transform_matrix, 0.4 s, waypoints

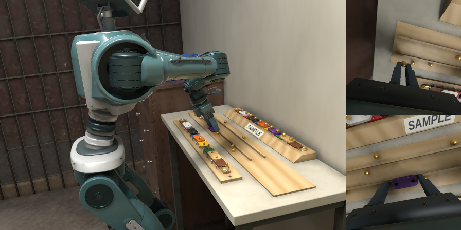R 417 166 826, 38 0 -92, 1 -100 1, 77. L 414 438 864, 1 -1 -100, 0 -100 1, 13. Base. Camera -9 -1038 1283, 20 94 -29, 97 -23 -9
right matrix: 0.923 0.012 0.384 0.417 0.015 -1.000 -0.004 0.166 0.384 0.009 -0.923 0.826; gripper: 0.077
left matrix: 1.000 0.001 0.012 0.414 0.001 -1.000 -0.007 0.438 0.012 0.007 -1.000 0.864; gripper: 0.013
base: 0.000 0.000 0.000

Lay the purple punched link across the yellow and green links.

right matrix: 0.923 0.013 0.384 0.417 0.015 -1.000 -0.001 0.166 0.384 0.007 -0.923 0.827; gripper: 0.039
left matrix: 1.000 0.000 0.014 0.410 0.000 -1.000 -0.002 0.432 0.014 0.002 -1.000 0.864; gripper: 0.000
